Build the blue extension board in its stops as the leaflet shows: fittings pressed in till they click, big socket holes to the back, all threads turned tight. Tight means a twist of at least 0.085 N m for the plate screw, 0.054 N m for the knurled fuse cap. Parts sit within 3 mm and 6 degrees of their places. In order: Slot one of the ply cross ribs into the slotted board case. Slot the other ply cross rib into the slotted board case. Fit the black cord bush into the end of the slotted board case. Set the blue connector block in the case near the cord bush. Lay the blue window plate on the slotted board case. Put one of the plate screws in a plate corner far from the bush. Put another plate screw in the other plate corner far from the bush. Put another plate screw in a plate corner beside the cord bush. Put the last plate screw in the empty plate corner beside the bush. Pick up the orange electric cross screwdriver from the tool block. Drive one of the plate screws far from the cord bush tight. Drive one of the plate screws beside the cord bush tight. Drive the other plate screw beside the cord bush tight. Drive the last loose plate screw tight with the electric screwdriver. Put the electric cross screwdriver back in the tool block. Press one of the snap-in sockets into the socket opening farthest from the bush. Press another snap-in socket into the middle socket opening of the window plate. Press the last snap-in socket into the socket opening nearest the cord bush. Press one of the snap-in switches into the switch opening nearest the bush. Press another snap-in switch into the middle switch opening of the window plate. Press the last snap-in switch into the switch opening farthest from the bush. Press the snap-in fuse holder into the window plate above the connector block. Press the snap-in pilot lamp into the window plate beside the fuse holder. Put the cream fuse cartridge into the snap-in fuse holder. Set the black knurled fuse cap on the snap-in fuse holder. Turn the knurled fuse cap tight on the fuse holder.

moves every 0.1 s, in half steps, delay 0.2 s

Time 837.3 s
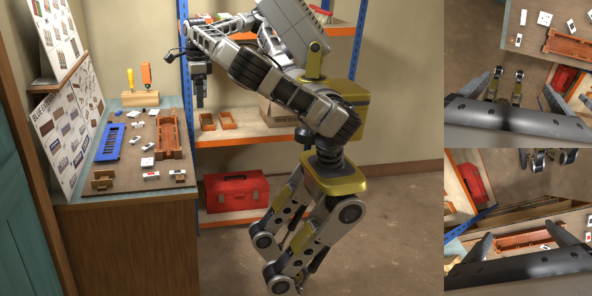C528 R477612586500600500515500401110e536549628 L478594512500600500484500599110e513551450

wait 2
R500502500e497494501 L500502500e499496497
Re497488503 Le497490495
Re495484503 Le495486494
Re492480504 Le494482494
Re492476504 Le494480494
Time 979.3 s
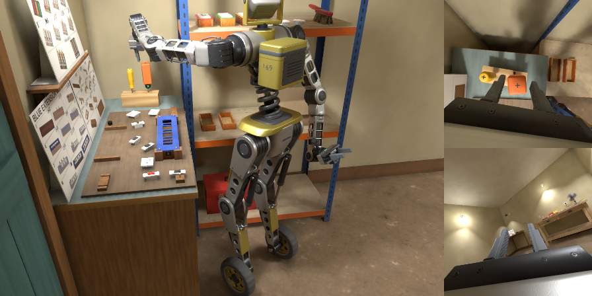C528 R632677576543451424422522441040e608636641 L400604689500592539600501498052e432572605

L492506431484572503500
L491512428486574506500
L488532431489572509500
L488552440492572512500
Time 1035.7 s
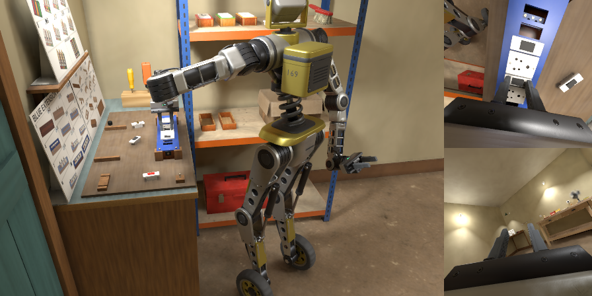C528 R652677556543451424422522441040e627636622 L440649577500600500401500483031e452581507

L502492501
L501482498500502500500
L487472496500516500500
L475470494500532500500
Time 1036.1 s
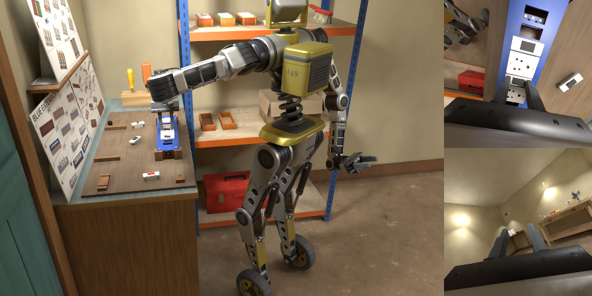C528 R652677556543451424422522441040e627636621 L440648577500600500401500484032e452581507

L471482493500552500500
L471496493500566500540
L467504492500574500500
L463506492500576500500
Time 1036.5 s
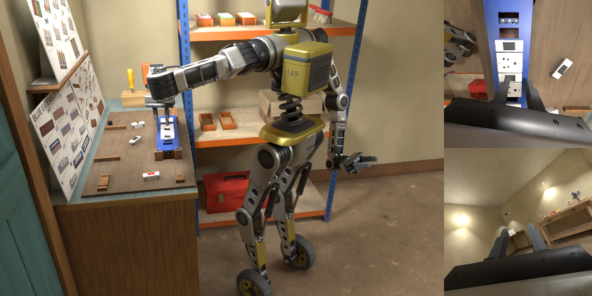C528 R652677556543451424422522441040e627636621 L435643576500600500401500513034e452579506

L461506490500576500500
L459506489500576500500
L459506489500576500500
L461506490500576500500
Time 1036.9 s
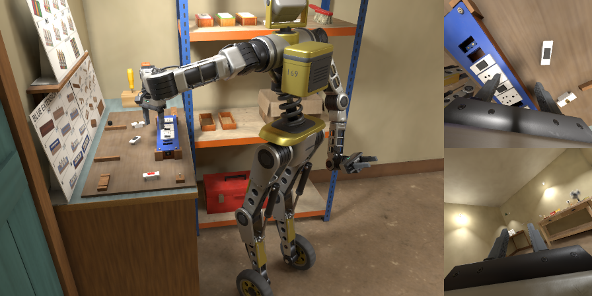C528 R652677556543451424422522441040e627636621 L427644574500600500423500564072e452579507

L461506490500576500500
L461506490499576502500
L461506492499576502500
L461504490500576500500
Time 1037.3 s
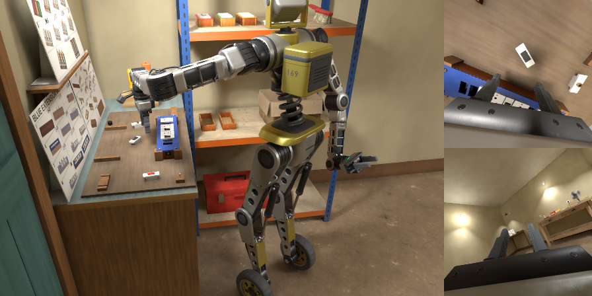C528 R652677556543451424422522441040e627636621 L418645571501600500469500595072e451580508

L471504493500574500500
L480506496500568500500
L480516496500544500500
L479526493
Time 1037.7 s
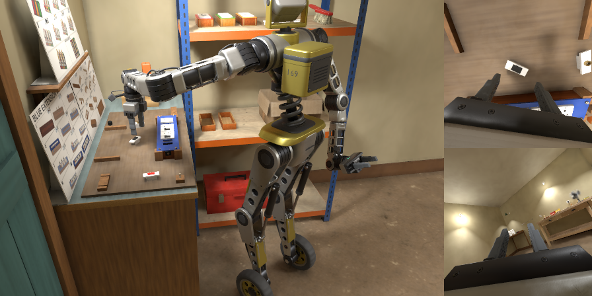C528 R652677556543451424422522441040e627636621 L411647570500600500524500597072e450581510

L487522496
hold
hold
hold
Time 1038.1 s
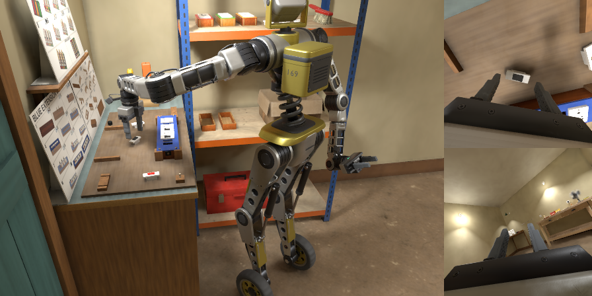C528 R652677556543451424422522441040e627636621 L408650569500600500536500593072e450583512

hold
hold
L501500498
hold
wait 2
